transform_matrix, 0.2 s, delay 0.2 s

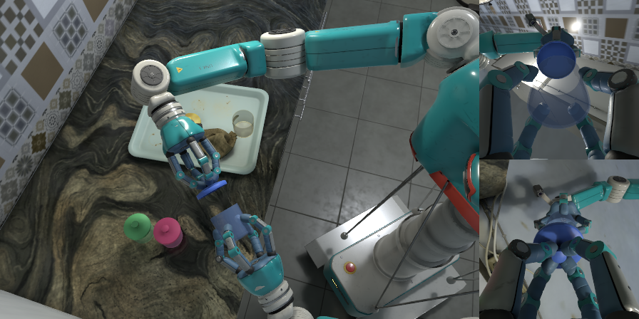R 565 -278 1057, -6 94 -34, -24 32 92, 8, tips 0 -11 121, 11 0 121, 0 10 121, -10 0 121. L 559 -185 1040, 7 -95 30, 87 -9 -49, 45, tips 0 34 122, 36 0 122, 0 -24 120, -24 0 119. Camera 617 -8 1682, -18 -40 -90, -88 47 -3
right matrix: -0.967 -0.245 -0.063 0.565 -0.142 0.319 0.937 -0.278 -0.209 0.916 -0.343 1.057; gripper: 0.008; thumb: 0.000 -0.011 0.121; index: 0.011 0.000 0.121; middle: 0.000 0.010 0.121; ring: -0.010 0.000 0.121
left matrix: -0.494 0.867 0.072 0.559 -0.299 -0.091 -0.950 -0.185 -0.817 -0.490 0.304 1.040; gripper: 0.045; thumb: 0.000 0.034 0.122; index: 0.036 0.000 0.122; middle: 0.000 -0.024 0.120; ring: -0.024 0.000 0.119

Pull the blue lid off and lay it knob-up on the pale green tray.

right matrix: -0.962 -0.265 -0.059 0.541 -0.200 0.544 0.815 -0.335 -0.184 0.796 -0.576 1.038; gripper: 0.000; thumb: -0.001 0.020 0.094; index: -0.025 0.000 0.091; middle: -0.002 -0.030 0.077; ring: 0.029 0.000 0.081
left matrix: -0.493 0.867 0.072 0.559 -0.299 -0.091 -0.950 -0.185 -0.817 -0.490 0.304 1.040; gripper: 0.031; thumb: 0.000 0.011 0.113; index: 0.002 0.003 0.108; middle: 0.004 -0.006 0.111; ring: -0.007 0.003 0.112
